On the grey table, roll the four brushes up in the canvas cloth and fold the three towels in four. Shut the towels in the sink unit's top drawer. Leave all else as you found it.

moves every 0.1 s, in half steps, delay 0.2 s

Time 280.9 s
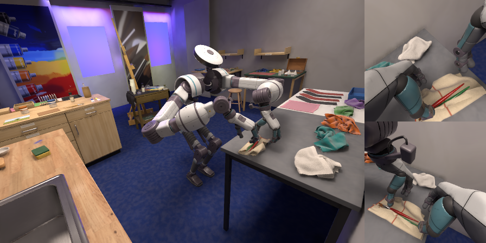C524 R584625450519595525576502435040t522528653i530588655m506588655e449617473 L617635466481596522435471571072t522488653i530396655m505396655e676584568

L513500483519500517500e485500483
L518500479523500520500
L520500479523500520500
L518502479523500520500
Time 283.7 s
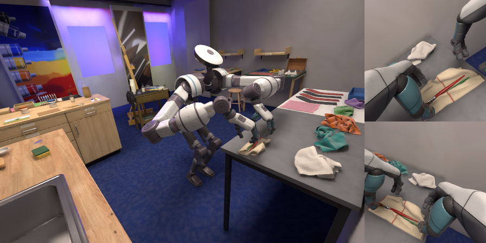C524 R584625450519595526576502435040t522528653i530588655m506588655e449617473 L615630479494599508433490574072t522488653i530396655m505396655e682579576

L463508562476502478500e504496504
L461514565478502478500e496500494
L461514567478502478500e491496485
L461516561479502480500e482480475
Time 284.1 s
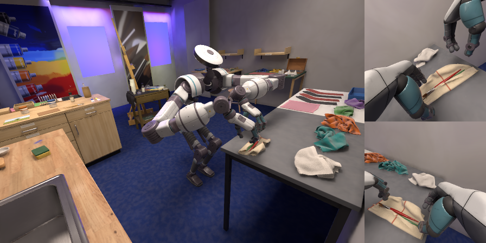C524 R584625450519595526576502435040t522528653i530588655m506588655e449617473 L607631492511598487435518574072t522488653i530396655m505396655e683578578

L466516552483500483500e476462466
L475512538489500487500e474460468
L484510527493500491500e480468476
L493506514e489482487
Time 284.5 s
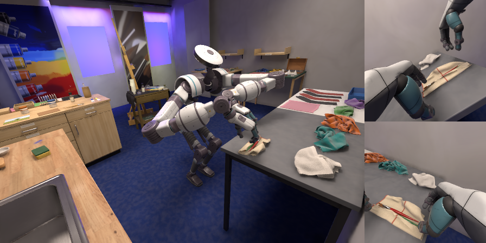C524 R584625450519595525576502435040t522528653i530588655m506588655e449617473 L601634502522594474439534571072t522488653i530396655m505396655e680574574

hold
L500500500
hold
hold
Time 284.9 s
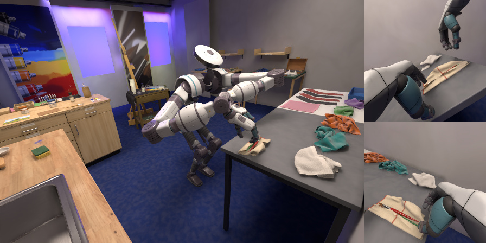C524 R584625450519595525576502435040t522528653i530588655m506588655e449617473 L600635505524593472440537570072t522488653i530396655m505396655e678570571

hold
Lt505497501i500495500m500499500
Lt538477499i502477497m500487501
Lt563449483i504453486m500459499
Lt559424461i506446476m501433483
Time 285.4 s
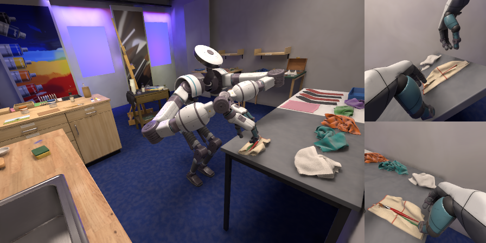C524 R584625450519595525576502435040t522528653i530588655m506588655e449617473 L600635505524593472440537570072t526486654i530392655m505394655e678570571

Lt521415446i505457472m501440476
Lt487432452i504476480
Lt477463474i502488488m500487489
Lt488489494m500491491
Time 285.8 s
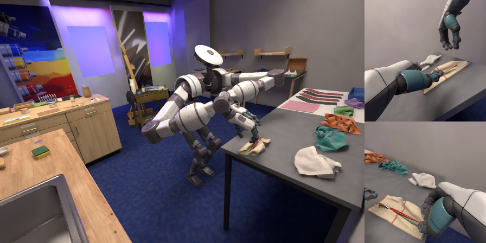C524 R584625450519595525576502435040t522528653i530588655m506588655e449617473 L600635505524593472439537570049t595396606i536331628m506322637e678570571

Lt493497501
L496504502i500499499
L491510507498500498500t499499499e489490487
L483520515496500496500t500500499e480480474
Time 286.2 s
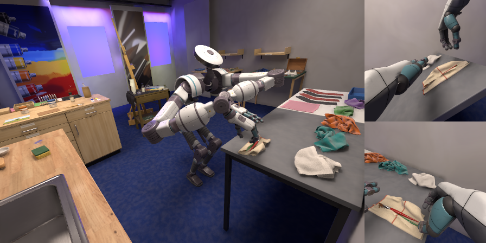C524 R584625450519595525576502435040t522528653i530588655m506588655e449617473 L600635505524593472440537570036t575373593i538323620m506311626e677570570

L476532520494500496500t499499499e469486464
L470548524494500494500e461514453
L470560526492500493500e452526446
L472570526491500491500e439506435
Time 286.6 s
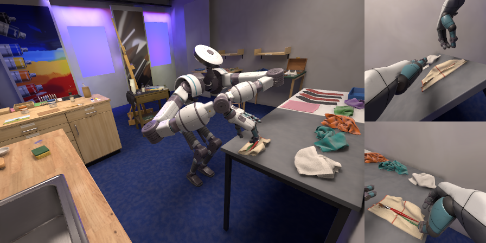C524 R584625450519595525576502435040t522528653i530588655m506588655e449617473 L597639507526592469440540569036t573373592i538323619m506310626e674568566

L478576520491500491500e421478428
L487572513493500491500e413464430
L491566509494500494500e422476440
L496552506496500496500e439494457
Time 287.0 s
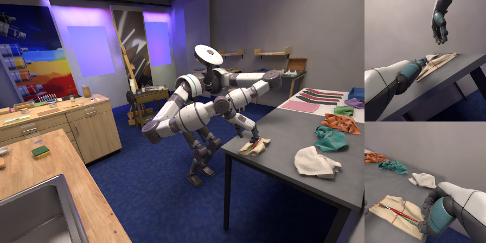C524 R584625450519595525576502435040t522528653i530588655m506588655e449617473 L591654512532587462443549566035t573372592i538323619m506310626e656567550

L500536502498498498500e462498473
L502520502500498498500e477496484
Le488498493
hold
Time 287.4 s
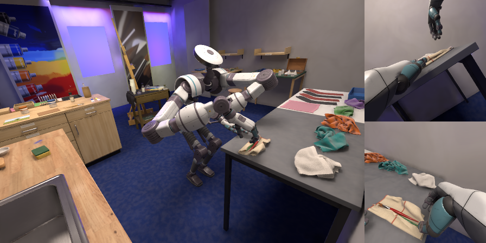C524 R584625450519595525576502435040t522528653i530588655m506588655e449617473 L590664513534585460445553564035t573372592i538323619m506310626e648566544

hold
hold
L500502500500500502500e516512507
L504502502500500506500e529518516
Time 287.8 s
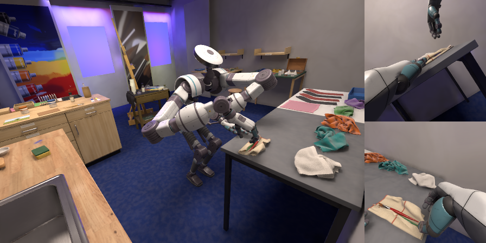C524 R584625450519595525576502435040t522528653i530588655m506588655e449617473 L591665513535585460445553564035t573372592i538323619m506310626e646566543

L508504505501500510500e540520525
L510504505501502512500e548518532
L514502499501502514500e553516540
L519502489499500514500e555514542
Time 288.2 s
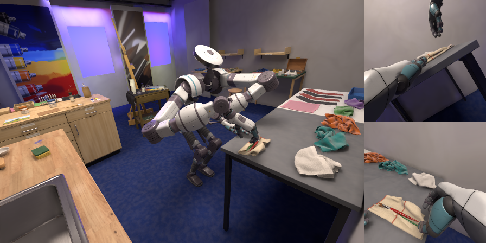C524 R584625450519595525576502435040t522528653i530588655m506588655e449617473 L591665514531587461442550565035t573372592i538323619m506310626e651569546

L524502480499500508500e551522542
L524502474e549528540
L520500477e536522531
L513500483e524520522
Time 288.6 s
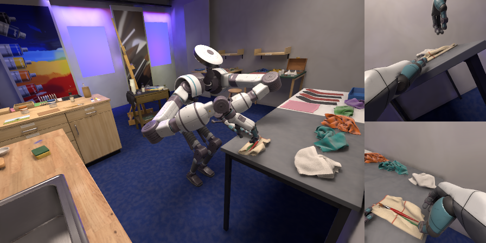C524 R584625450519595525576502435040t522528653i530588655m506588655e449617473 L595666511524589461439545565035t573372592i538323619m506310626e662573554

L507500492
L502500498
hold
L500500500
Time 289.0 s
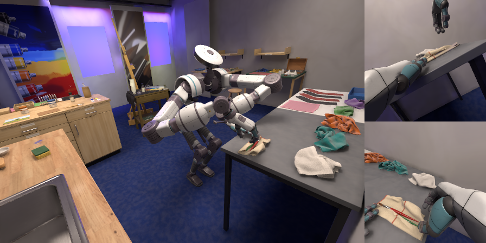C524 R584625450519595525576502435040t522528653i530588655m506588655e449617473 L597666508524589461439545565035t573372592i538323619m506310626e667577559

hold
L502500496e508508507
L507500492e517516515
L511500489500500502500e520520522
L513500485e520516522
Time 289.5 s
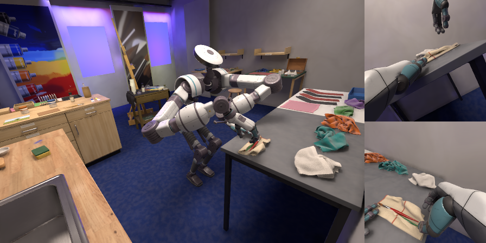C524 R584625450519595525576502435040t522528653i530588655m506588655e449617473 L598666507524589461439546565035t573372592i538323619m506310626e669578560

L515500481
L517500481
L513500485
L507500490
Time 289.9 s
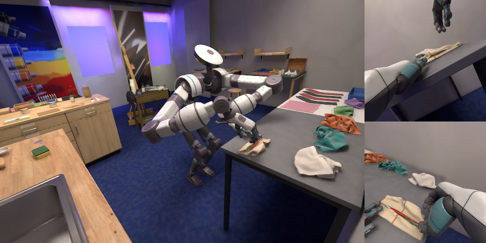C524 R584625450519595525576502435040t522528653i530588655m506588655e449617473 L601666504524589461439545565035t573372592i538323619m506310626e672580564

L504498496
hold
L500500500
hold
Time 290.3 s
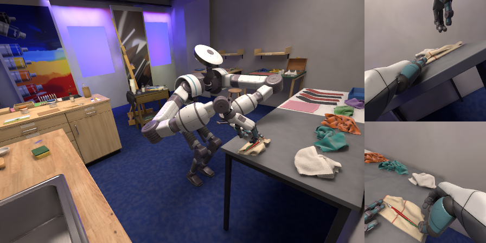C524 R584625450519595525576502435040t522528653i530588655m506588655e449617473 L602666503524589461439545565035t573372592i538323619m506310626e673580564

hold
hold
L500494500
L500486498500500498500
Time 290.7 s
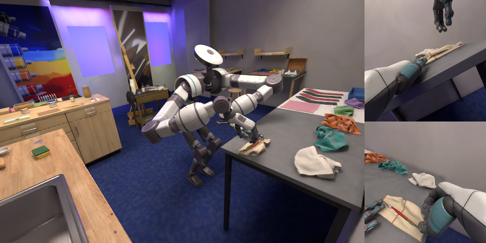C524 R584625450519595525576502435040t522528653i530588655m506588655e449617473 L602666503524589460439545565035t573372592i538323619m506310626e673580564

L497482492498500496500e493488491
L491484483496500496500e485488483
L482490471e474494474
L475498462498500496500e466500465
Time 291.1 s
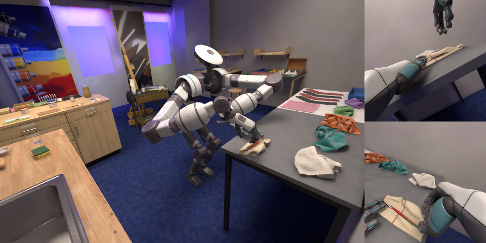C524 R584625450519595525576502435040t522528653i530588655m506588655e449617473 L602663501525588459440547564035t573372592i538323619m506310626e672578563

L471502458
L469502456498500496500
L471502456498500496500e462506465
L473504458498500496500
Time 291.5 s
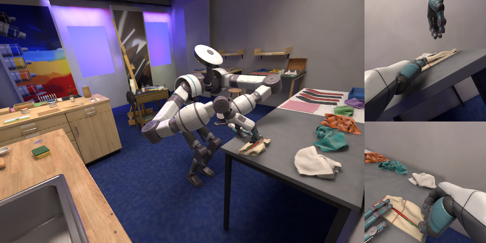C524 R584625450519595525576502435040t522528653i530588655m506588655e449617473 L597662494527587459441549564035t573372592i538323619m506310626e667578558

L482512467498500496500
L493520479
L501522492
L502518498
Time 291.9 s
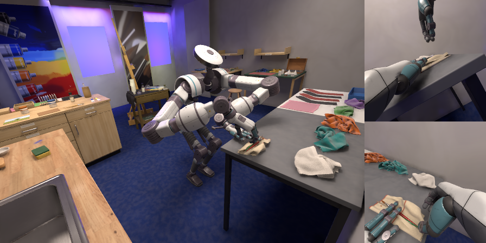C524 R584625450519595525576502435040t522528653i530588655m506588655e449617473 L592664486530586458442551564035t573372592i538323619m506310626e660580551

L500510500
hold
hold
hold
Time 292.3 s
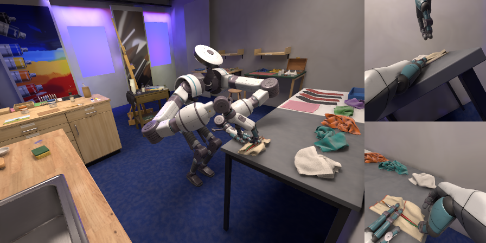C524 R584625450519595525576502435040t522528653i530588655m506588655e449617473 L592667485530586458442551563035t573372592i538323619m506310626e659583551

L500502500
L500504500e494494496
L500504500e498496498
L500502500
L500502500
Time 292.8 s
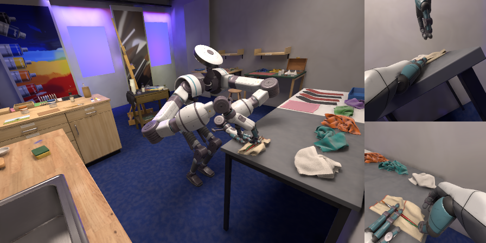C524 R584625450519595525576502435040t522528653i530588655m506588655e449617473 L592668485530586458442551563035t573372592i538323619m506310626e659583550

hold
hold
L502500498
L502500496
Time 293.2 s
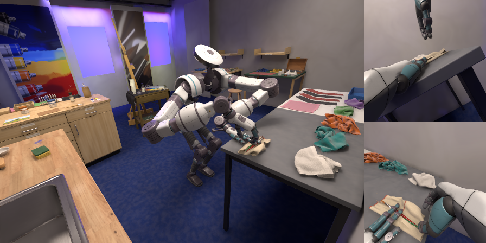C524 R584625450519595525576502435040t522528653i530588655m506588655e449617473 L592668485530586458442551563035t573372592i538323619m506310626e659583550

L504502494
L507502492
L509502493
L509500491
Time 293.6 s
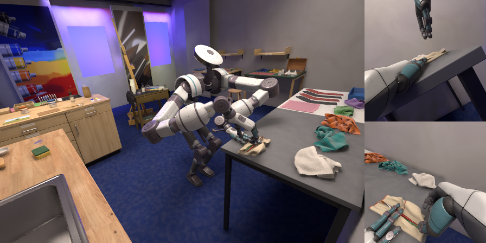C524 R584625450519595525576502435040t522528653i530588655m506588655e449617473 L593668484530586458442551563035t573372592i538323619m506310626e659583551

L509502489
L509502489e500492500
L509502491
L509500493
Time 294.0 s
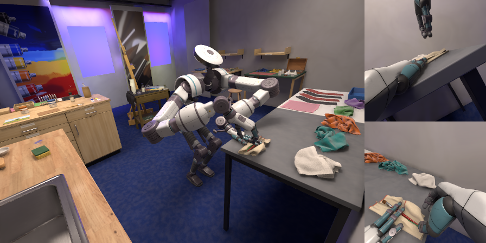C524 R584625450519595525576502435040t522528653i530588655m506588655e449617473 L595668482530586458442551563035t573372591i538323619m506310626e660582551

L506502494
L504502496
Lt500501501
L500502498
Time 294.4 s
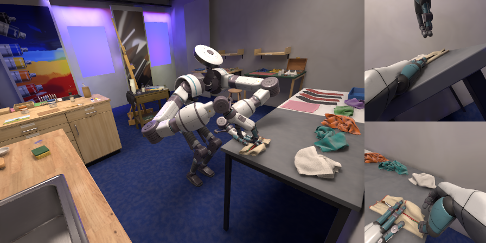C524 R584625450519595525576502435040t522528653i530588655m506588655e449617473 L596668481530586458442552563035t573372591i538323619m506310626e660582552

Lt499501501
Lt499500501
L500502500t498500501
hold
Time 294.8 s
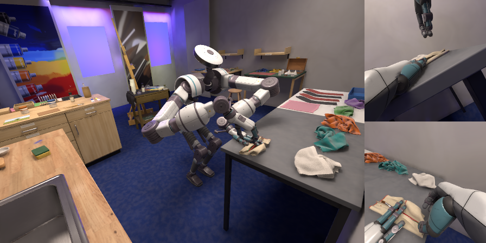C524 R584625450519595525576502435040t522528653i530588655m506588655e449617473 L596668481530585458442552563035t573372591i538323619m506310626e660582552

hold
Lt498500502
L500500500
L498494504502500500500
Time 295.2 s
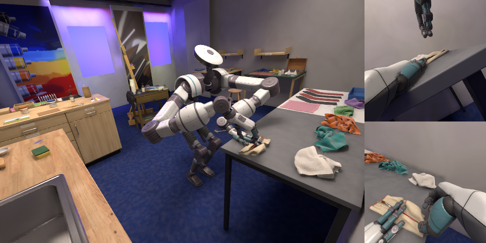C524 R584625450519595525576502435040t522528653i530588655m506588655e449617473 L596668481530585458442552563035t572372591i538323619m506310626e660582552

L495484508504500502500t500501501
L491478511506504502500
L491474515506510502500t502500499e515470513
L498482524506518502500
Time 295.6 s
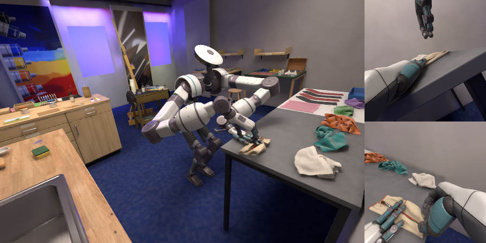C524 R584625450519595525576502435040t522528653i530588655m506588655e449617473 L596666482529586459442550564035t571372593i538323619m506310626e661581552

L508488529506524500500e549480546
L517494535506528500500e565494565
L525494538504530500500
L529496538504530500500
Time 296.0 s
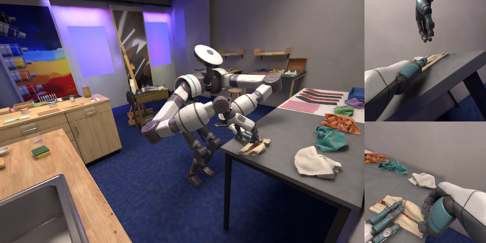C524 R584625450519595525576502435040t522528653i530588655m506588655e449617473 L596663488522589459454546575035t573372592i538323619m506310626e670576561

L530496534504530500500
L526498530506530500500e545460569
L522498526506530500500e537458565
L515504515504524500500e534480555
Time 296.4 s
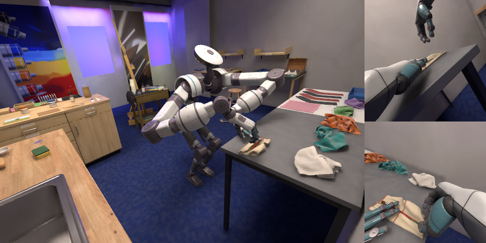C524 R584625450519595525576502435040t522528653i530588655m506588655e449617473 L601662495514590458472544585035t573372592i538323619m506310626e681569575

L509512509504518502500e529510546
L504520502e520530528
L502522500e515538517
L500516500500500500500
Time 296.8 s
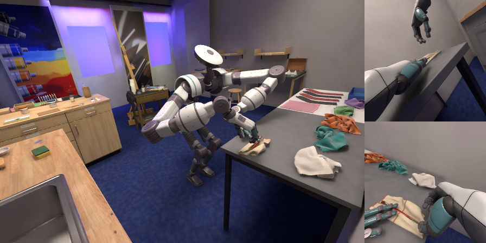C524 R584625450519595525576502435040t522528653i530588655m506588655e449617473 L603664497508591459483542589035t573372592i538323619m506310626e685567583

hold
Lm500501501
hold
hold
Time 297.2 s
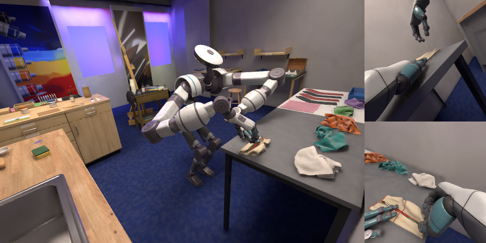C524 R584625450519595525576502435040t522528653i530588655m506588655e449617473 L603666497508591458484542589036t573372592i538322618m506309624e687572585

L502502498i500502502m501502502
L502502496
L504502494m500503503
L507504492
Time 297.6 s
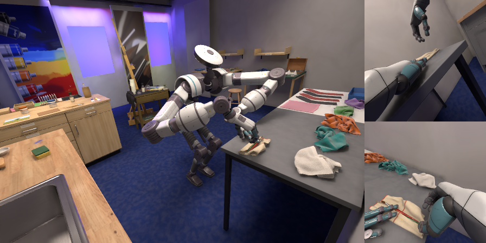C524 R584625450519595525576502435040t522528653i530588655m506588655e449617473 L603666497508590458483543589036t573372592i538322619m506309625e687572585

L509504491m500502502
L511504489m500502502
L511504489i499502503
L511504489m500500501
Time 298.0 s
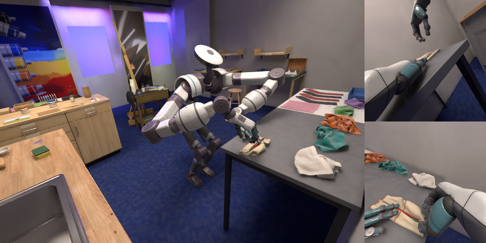C524 R584625450519595525576502435040t522528653i530588655m506588655e449617473 L604666496508590458484543589035t573372592i538322618m506311626e687572585

L511504489i500504505m500500501e500490500
L511504489i500504504m500499499e498488498
L509504489e498492498
L509506491i499505505e500496500
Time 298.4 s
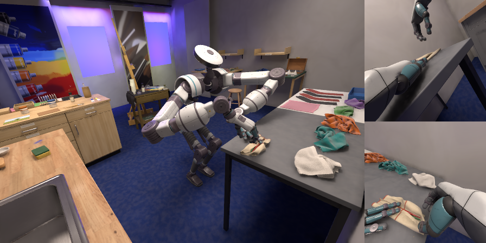C524 R584625450519595525576502435040t522528653i530588655m506588655e449617473 L606666493508590457484543589036t573372592i538321617m506311627e688572586

L507506492i500505506e498496498
Le496494496
L502504498
Li500505506
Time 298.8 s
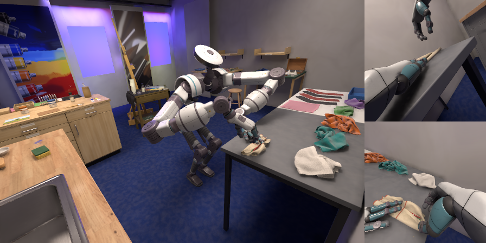C524 R584625450519595525576502435040t522528653i530588655m506588655e449617473 L608666492508590457483543589036t573372592i537322618m506311626e688572586

Li500505506
hold
hold
R500498494 L502496500i500506506
